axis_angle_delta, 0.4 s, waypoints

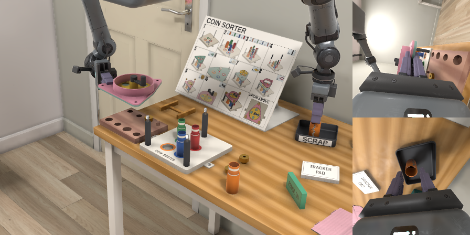R 574 -246 73, 1 0 -100, 92 39 0, 43. L 169 309 127, -40 -92 -2, 0 2 -100, 9. Base. Camera -777 -927 770, 64 63 -44, 70 -71 2

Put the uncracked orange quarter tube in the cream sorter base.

right position: -6.2 -0.1 3.8; rotation: 0.35 0.93 0.09 0.1
left position: 0.0 0.0 0.1; rotation: -0.96 -0.28 0.01 1.0; gripper: 0.0
base: 0.0 0.0 0.0
